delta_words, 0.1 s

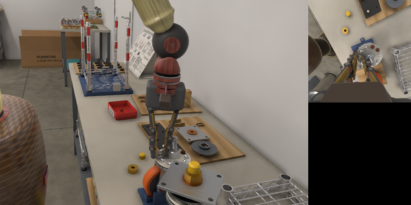R 42 385 634, -1 100 0, 100 1 -2, 18. Base. Camera 542, 3 38 93, 100 -7 0

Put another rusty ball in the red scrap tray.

R up 15 away 4 cw 6 B500500500
